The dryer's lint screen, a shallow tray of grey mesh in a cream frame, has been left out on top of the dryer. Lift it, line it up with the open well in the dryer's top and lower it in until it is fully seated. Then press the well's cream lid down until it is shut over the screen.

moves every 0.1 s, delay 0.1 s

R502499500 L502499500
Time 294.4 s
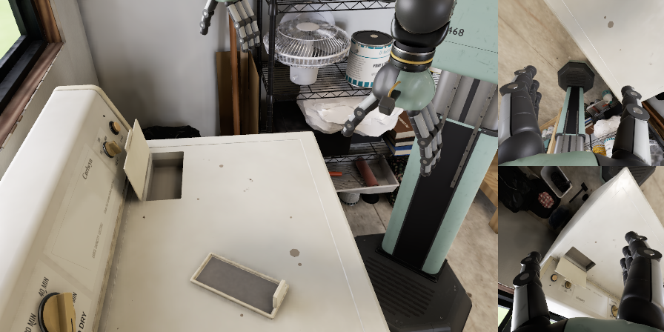C539 R491591490501600501579500439126t500425645i523574647m500574647r477574647e539501545 L563600391500600500421500562126t500576645i523426647m500426647r477426647e637512384

Ri500503499r500503499
Ri500511495r500511495
Ri500517491r500517491
Ri500521487r500521487
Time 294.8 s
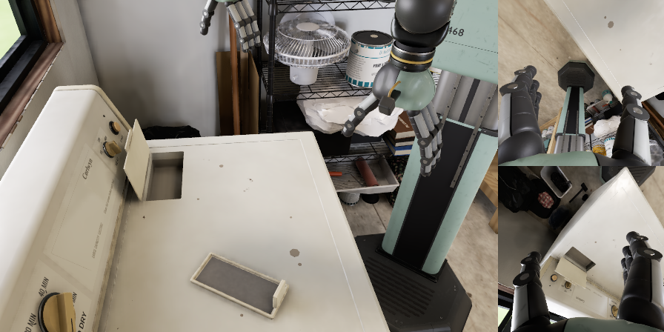C539 R491591489501600500579500438126t500425645i523580644m500574647r477580644e539501545 L563600391500600500421500562126t500576645i523426647m500426647r477426647e637512384

Ri500517489r500517489
Ri500512492r500512492
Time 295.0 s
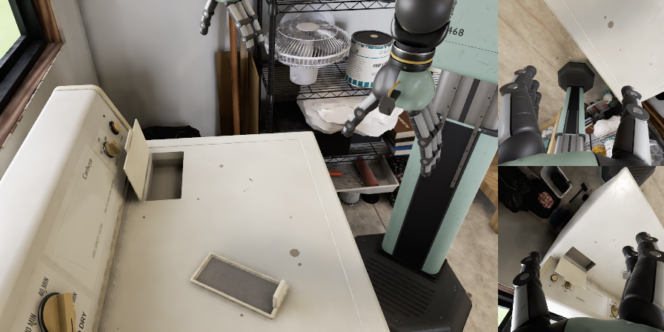C539 R491591490501600500579500438126t500425645i523592637m500574647r477592637e539501545 L563600391500600500421500562126t500576645i523426647m500426647r477426647e637512384

Ri500508494r500508494
hold
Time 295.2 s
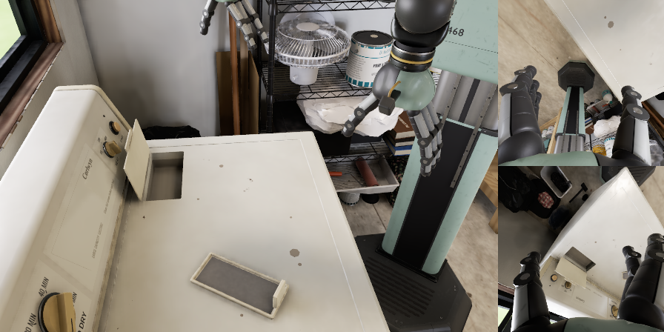C539 R491591490501600500579500438126t500424645i523601631m500574647r477601631e539501545 L563600391500600500421500562126t500576645i523426647m500426647r477426647e637512384

hold
R503502497498503500500t500504500m500496500
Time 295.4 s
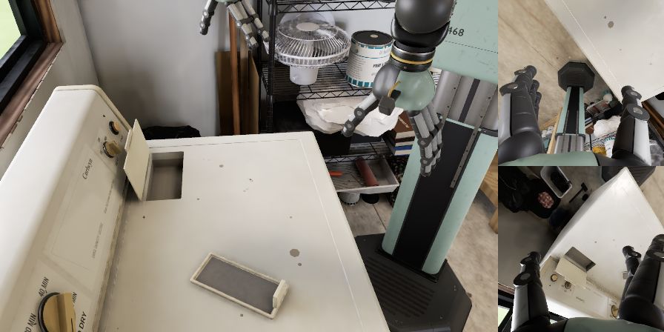C539 R491591490501600500579500438126t500424645i523602629m500574647r477602629e539501545 L563600391500600500421500562126t500576645i523426647m500426647r477426647e637512384

R506507491494508500500t500507500m500493500
R509513484490514499500t500510500m500490500
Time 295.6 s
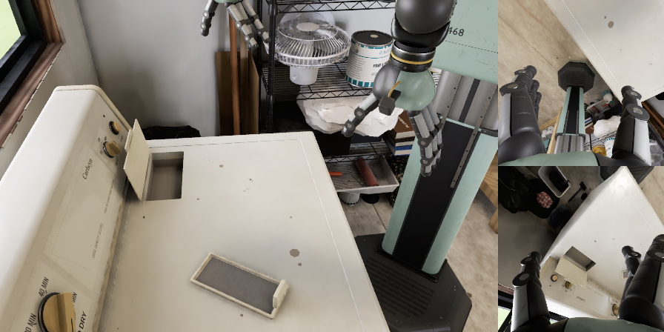C539 R491593487501600496575497434124t500428645i523603629m500570647r477603629e538504548 L563600391500600500421500562126t500576645i523426647m500426647r477426647e637512384

R511519477487520497500t500511500m500490500
R512523471485524495500t500509500m500490500
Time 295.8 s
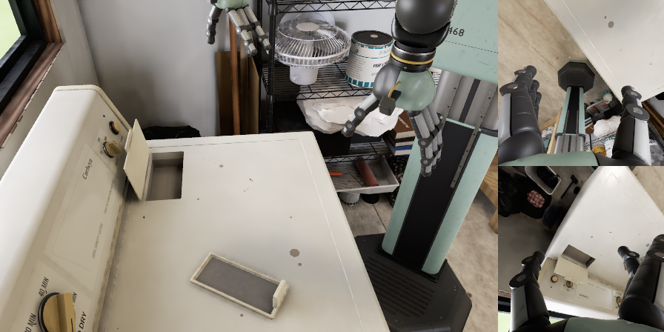C539 R494597482501599487565489425111t500434645i523603629m500563647r477603629e536511553 L563600391500600500421500562126t500576645i523426647m500426647r477426647e637512384

R512525467483525493500t500508499m500490499
R511525465483526492500t500506499m500489499
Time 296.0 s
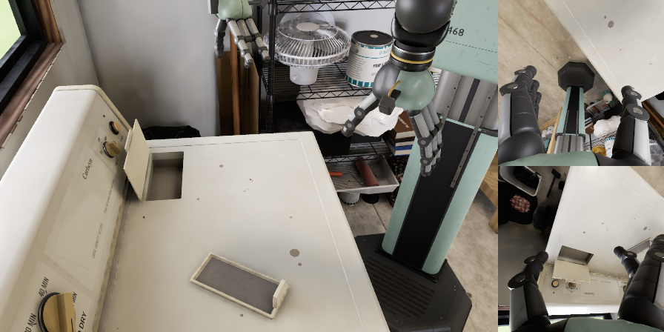C539 R496602475503597474548476416100t500439645i523603629m500557647r477603629e532521558 L563600391500600500421500562126t500576645i523426647m500426647r477426647e637512384

R509524462483526490500t500506500m500489500
R508523459484525488500t500507500m500489500
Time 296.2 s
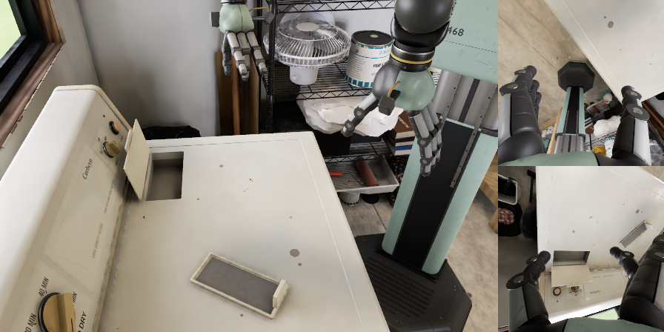C539 R498608466503592462529462412090t500442645i523603629m500550646r477603629e528533561 L563600391500600500421500562126t500576645i523426647m500426647r477426647e637512384

R507523458485525487500t500508500m500489500
R506523457485525486500t500509500m500488500
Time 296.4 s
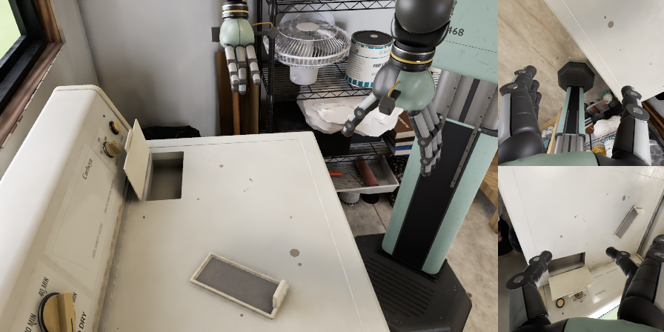C539 R499613456504587451508451413080t500446645i523603629m500544646r477603629e524542561 L563600391500600500421500562126t500576645i523426647m500426647r477426647e637512384

R505521455486524485500t500509500m500488500
R503520455487522484500t500509500m500488500
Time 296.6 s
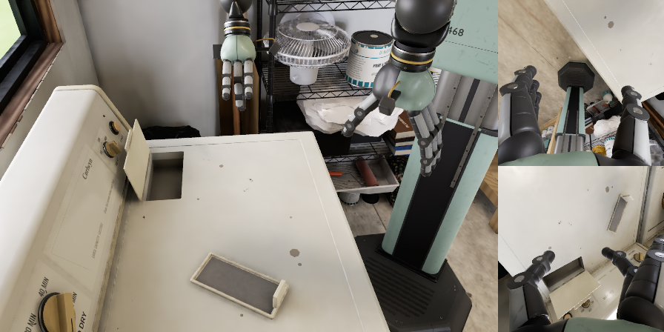C539 R500617446505581441486442420069t500451645i523603629m500537647r477603629e521553559 L563600391500600500421500562126t500576645i523426647m500426647r477426647e637512384

R502519454489522483500t500509500m500488500
R503518454490522482500t500509500m500489500
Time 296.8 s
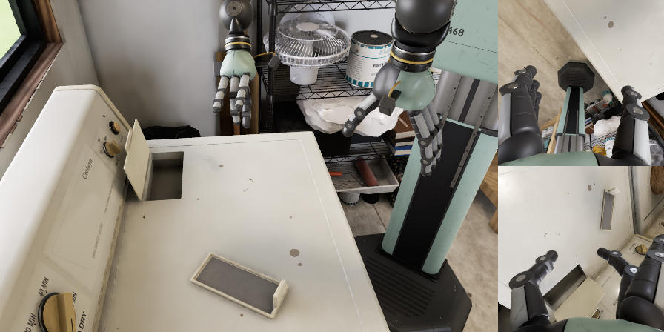C539 R500621436505575434465439429057t500455645i523603629m500530647r477603629e518566555 L563600391500600500421500562126t500576645i523426647m500426647r477426647e637512384

R503517453492521481500t500509500m500495500
R504516453494521482500t500510500m500496500
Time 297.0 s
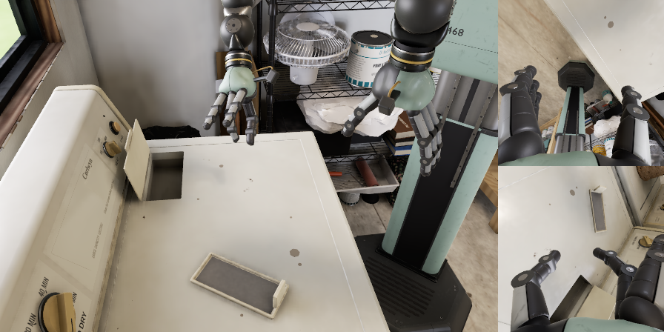C539 R500625425504570429445442440047t500460645i523603629m500525647r477603629e516580548 L563600391500600500421500562126t500576645i523426647m500426647r477426647e637512384

R505515452495521482500t500511500
R506514451497521482500t500512499
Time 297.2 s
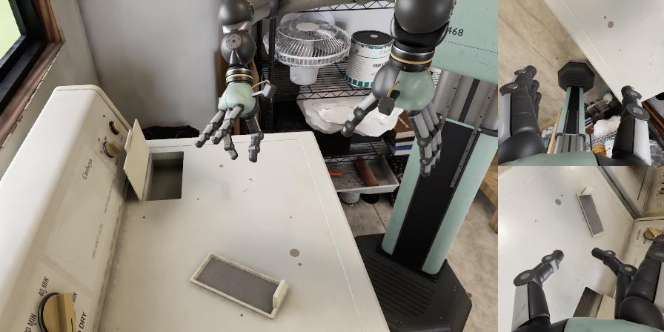C539 R501628414503567425429449452040t500466645i523603629m500524647r477603629e516591539 L563600391500600500421500562126t500576645i523426647m500426647r477426647e637512384

R507513452499521482500t500503499m500495499
R508512451501523482500t500509497i500497502m500485495r500497502
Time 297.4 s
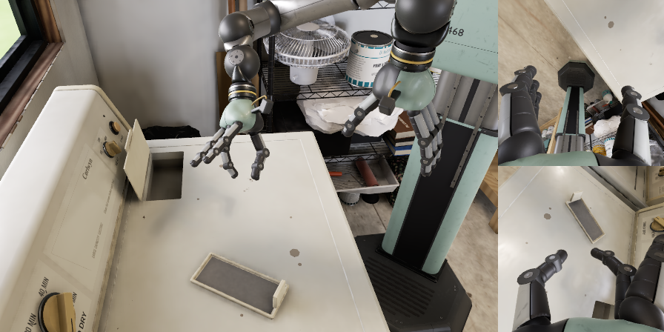C539 R502631403500566425416460465034t500471645i523603629m500522646r477603629e516599529 L563600391500600500421500562126t500576645i523426647m500426647r477426647e637512384

R510512452504524483500t500502500i500500499m500501500r500500499
R513511451506524483500i500501499m500501500r500501499
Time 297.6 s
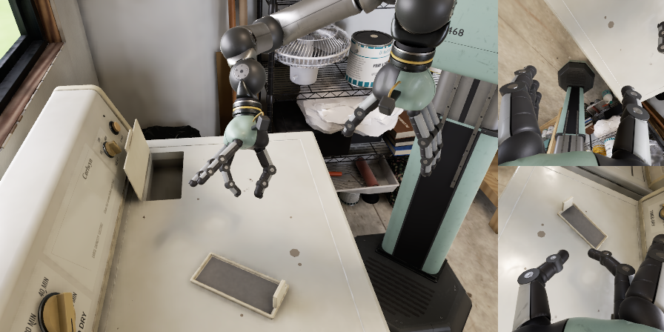C539 R504634393496568427406473480023t500474644i523600631m500515644r477600631e517605516 L563600391500600500421500562126t500576645i523426647m500426647r477426647e637512384

R515510452508525484500t500502501m500508502
R516509456509524487500
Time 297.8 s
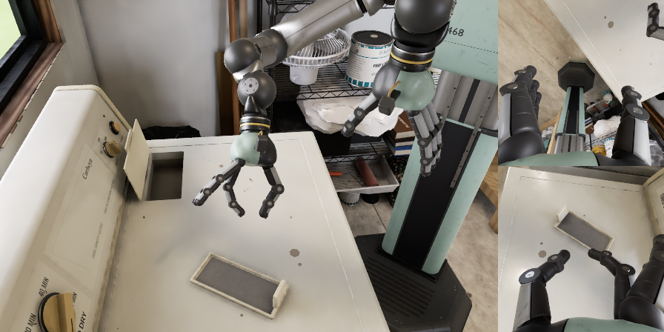C539 R506637382492573432401487497029t500473645i523603629m500520645r477603629e519607501 L563600391500600500421500562126t500576645i523426647m500426647r477426647e637512384

R517507462510522490500m500503501
R516506465510521491500t500501500e523499433
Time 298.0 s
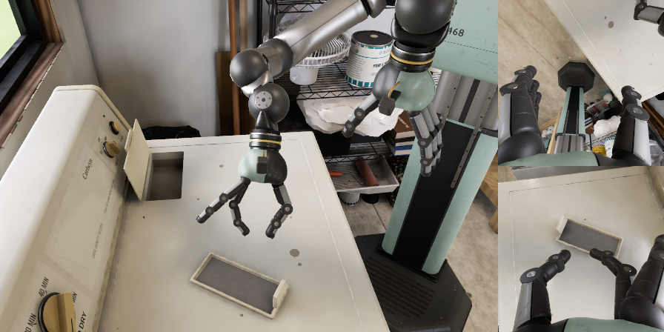C539 R509639373488578439401495513029t500475645i523603629m500522646r477603629e521606487 L563600391500600500421500562126t500576645i523426647m500426647r477426647e637512384

R516505469510519493500e542511429
R518507472511517494500e553512430
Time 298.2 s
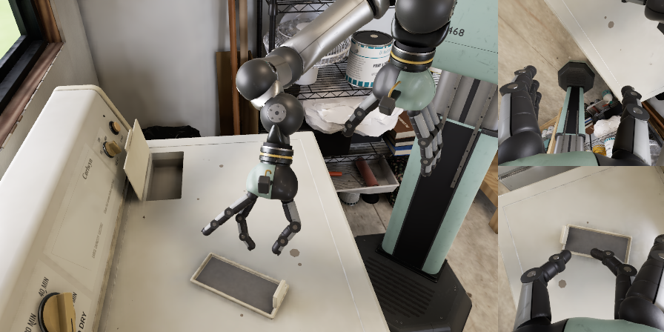C539 R512639366484583447404499527029t500475645i523603629m500523646r477603629e530608472 L563600391500600500421500562126t500576645i523426647m500426647r477426647e637512384

R519509477511515495500e546501442
R517506481510512497500e531491458
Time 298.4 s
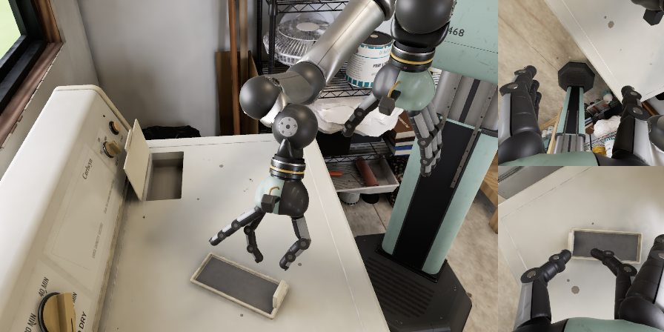C539 R515642360483588455408501538030t500475645i523603629m500523646r477603629e540609459 L563600391500600500421500562126t500576645i523426647m500426647r477426647e637512384

R511503488507508498500e517489475
R506500496503504499500 L501499502
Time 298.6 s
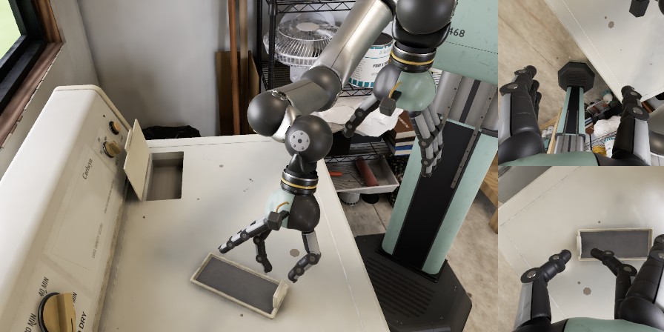C539 R518643357482591462410501544030t500475645i523603629m500523646r477603629e545607453 L563600391500600500421500562126t500576645i523426647m500426647r477426647e637512384

R502499501
hold
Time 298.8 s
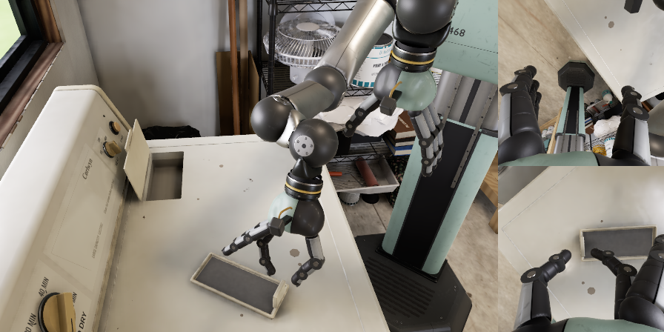C539 R518643357481591462411501545030t500475645i523603629m500523646r477603629e545606452 L563600391500600500421500562126t500576645i523426647m500426647r477426647e637512384

hold
hold
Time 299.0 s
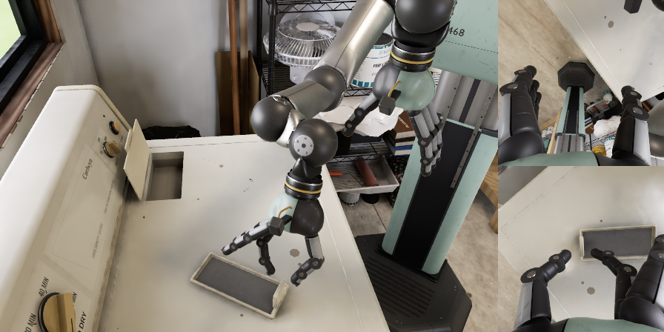C539 R518643357481591462411500545030t500475645i523603629m500523646r477603629e545606452 L563600391500600500421500562126t500576645i523426647m500426647r477426647e637512384

hold
R502498502
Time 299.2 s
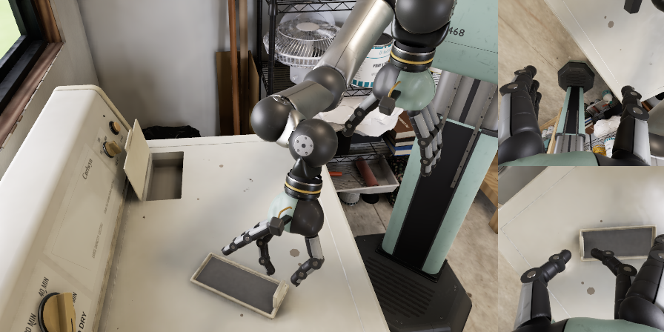C539 R518643357481591462411500545030t500475645i523603629m500523646r477603629e545607452 L563600391500600500421500562126t500576645i523426647m500426647r477426647e637512384

hold
R502498502
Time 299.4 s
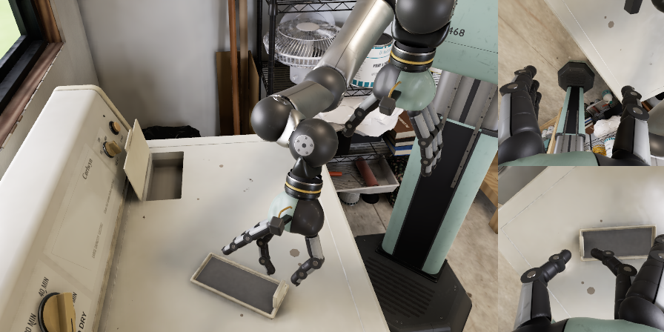C539 R518643357481591462411500545030t500475645i523603629m500523646r477603629e545607452 L563600391500600500421500562126t500576645i523426647m500426647r477426647e637512384

hold
R502498501
hold
R500505499500501501500e501505503
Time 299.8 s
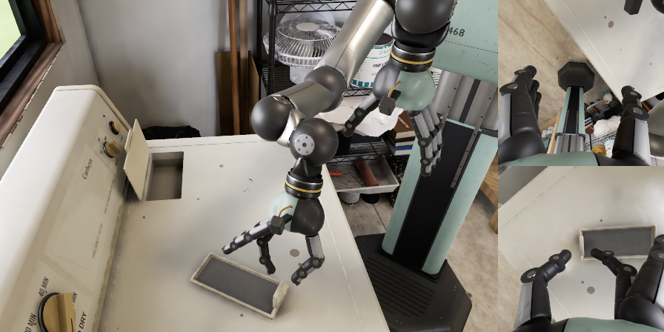C539 R518643357481591462411500545030t500475645i523603629m500523646r477603629e545607452 L563600391500600500421500562126t500576645i523426647m500426647r477426647e637512384

R498513497499501503500t500504499i500498502m500493498r500498502e501511508
R498516497499501503500t500501500i500499500m500499500r500499500e500512510
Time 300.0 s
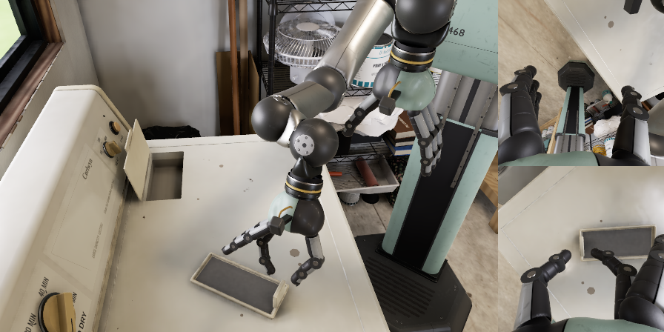C539 R518644357480591462411500546029t500475645i523603629m500523646r477603629e546609454 L563600391500600500421500562126t500576645i523426647m500426647r477426647e637512384

R498514499t500504500m500496500e499508508
R499511500t500504500m500498501e499505506
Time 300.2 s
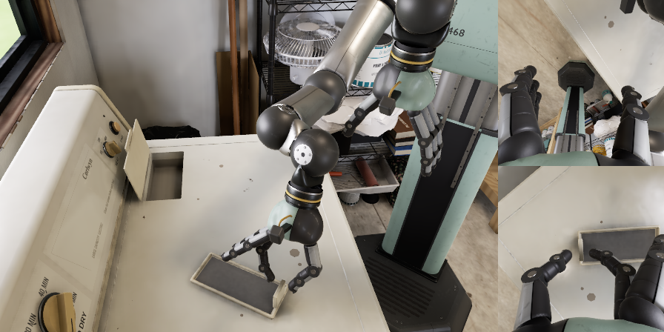C539 R517648356478590462411498546025t500477644i523601630m500520646r477601630e546611455 L563600391500600500421500562126t500576645i523426647m500426647r477426647e637512384

R500509500m500497501e500504504
R501505500t500504500m500496500
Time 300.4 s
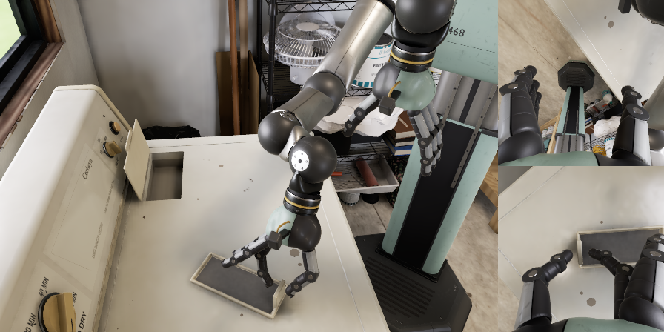C539 R516651355478590462411498546021t500479644i523598633m500518646r477598633e546612456 L563600391500600500421500562126t500576645i523426647m500426647r477426647e637512384

R502502501t500504500m500495500
Rm500495500
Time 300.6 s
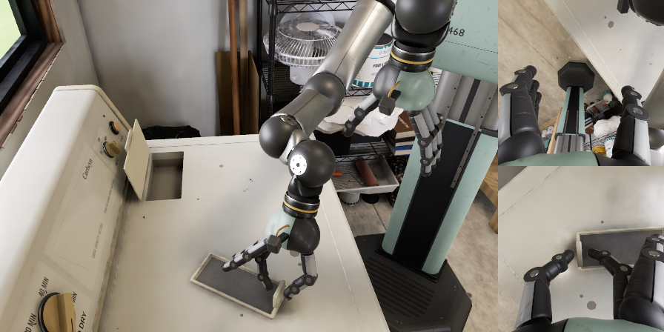C539 R516652355478590462411498547018t500481644i523598633m500516647r477598633e546613457 L563600391500600500421500562126t500576645i523426647m500426647r477426647e637512384

Rt500504500m500495500
Rt500504501i500505496m500495500r500505496
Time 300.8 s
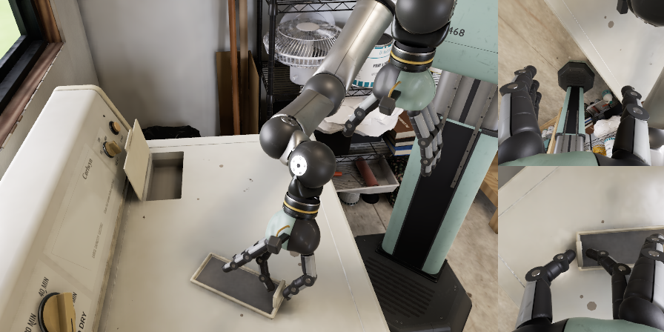C539 R516652355478590462411498546013t500483644i523598633m500513647r477598633e546613457 L563600391500600500421500562126t500576645i523426647m500426647r477426647e637512384

Rm500495500
Rt500504500m500495500
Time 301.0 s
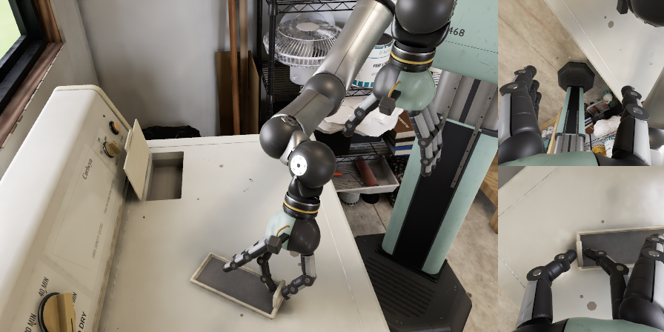C539 R516652355478590462411498546008t500485645i523599632m500511647r477599632e546613457 L563600391500600500421500562126t500576645i523426647m500426647r477426647e637512384

Rt500505500m500495500
Rt500507497i500501499m500490495r500501499
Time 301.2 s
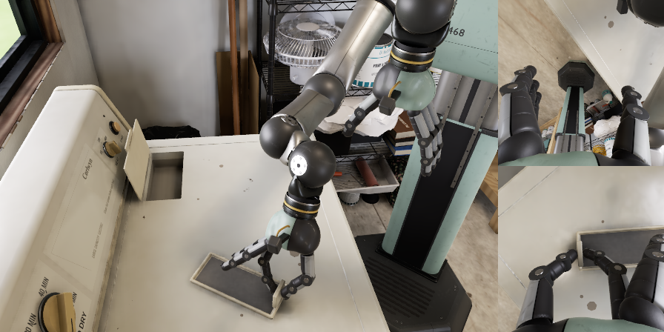C539 R516652355478590462411498546005t500486645i523601630m500509647r477601630e546613457 L563600391500600500421500562126t500576645i523426647m500426647r477426647e637512384

Rt500515493i500497502m500478487r500498502
R501498501t500522487i500494505m500467478r500494505
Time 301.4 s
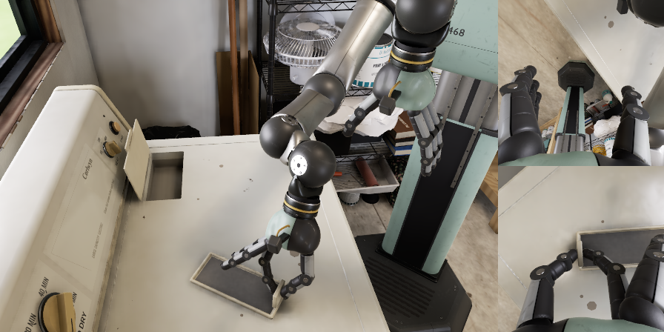C539 R516652355478590462411498546003t500488645i523600632m500508646r477601631e546613457 L563600391500600500421500562126t500576645i523426647m500426647r477426647e637512384

R501491500t500521488i500493506m500468479r500492506
R502480500t500522489i500495504r500492506e509499491
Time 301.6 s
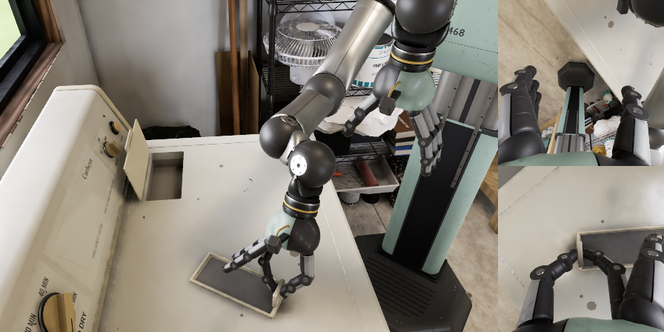C539 R516651355478590462411498546001t500489644i523594636m500508646r477596635e547613456 L563600391500600500421500562126t500576645i523426647m500426647r477426647e637512384

R502472501500501500500t500521489i500496503r500493505e516501488
R501468503i500496503r500493504e519500486
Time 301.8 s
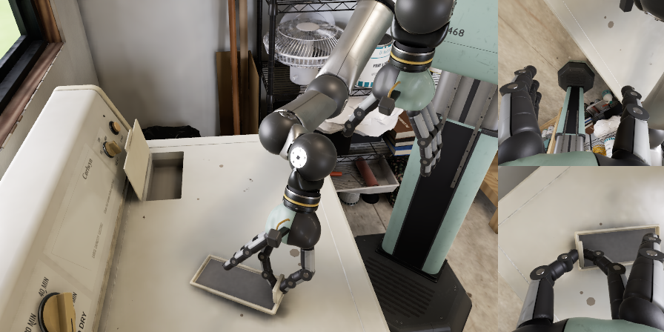C539 R516645356478590462412499547001t500489644i523592638m500508646r477592638e551613454 L563600391500600500421500562126t500576645i523426647m500426647r477426647e637512384

R493473512500505501500m500467479r500493504e516504493
R485484524500510501500r500494503e512512503
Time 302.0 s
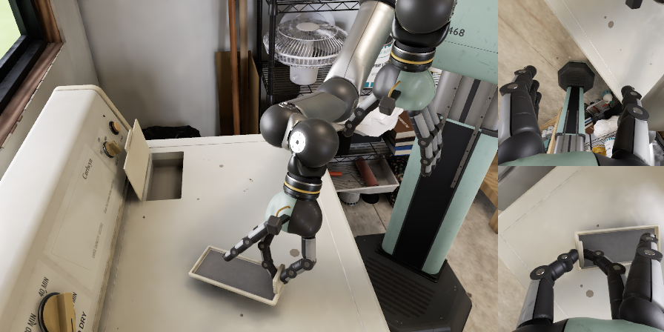C539 R515639358477590462413498550001t500489644i523590639m500508646r477587641e555614452 L563600391500600500421500562126t500576645i523426647m500426647r477426647e637512384

R477492534500514500500r500493504e507515509
R472496540500516500500
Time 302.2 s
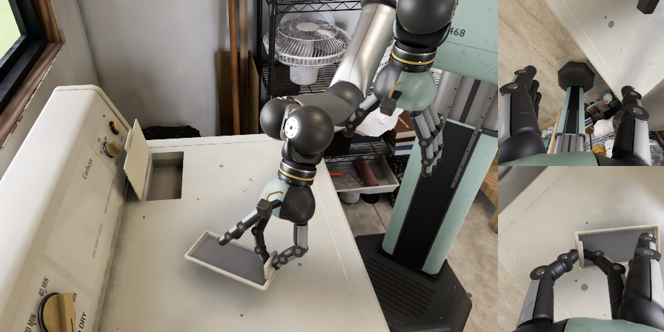C539 R510637365473590465419499558001t500489644i523589640m500508646r477584642e558618454 L563600391500600500421500562126t500576645i523426647m500426647r477426647e637512384

R470498542501517500500r500494503
R470499542501518500500
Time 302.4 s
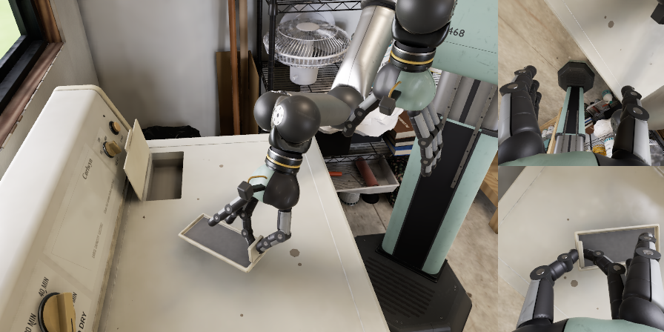C539 R503637374470590468427499568001t500489644i523589640m500508646r477581644e558621457 L563600391500600500421500562126t500576645i523426647m500426647r477426647e637512384

R470499541501518500500e491511521
R470498542500518500500e489511523
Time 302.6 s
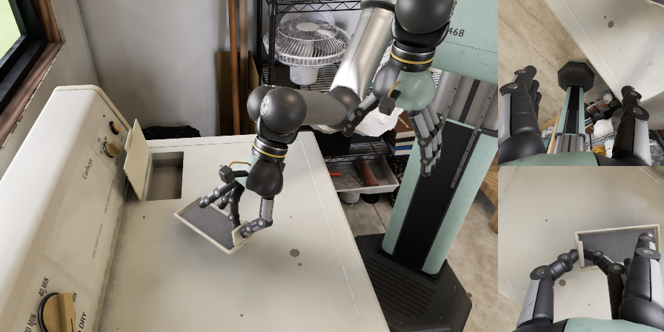C539 R496637383466590473437500578001t500489644i523589640m500508646r477579645e557624461 L563600391500600500421500562126t500576645i523426647m500426647r477426647e637512384

R470499543500518501500
R470500542501518500500
